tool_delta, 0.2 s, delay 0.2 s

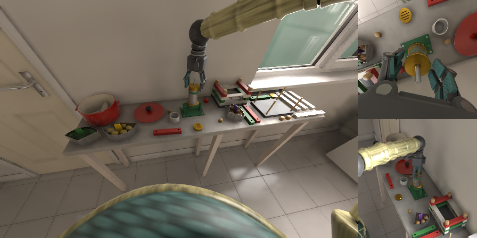R 83 329 581, 0 100 0, -89 0 45, 69. Camera 520, 0 71 70, 100 0 0

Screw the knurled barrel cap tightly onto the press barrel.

R499500500500500405500
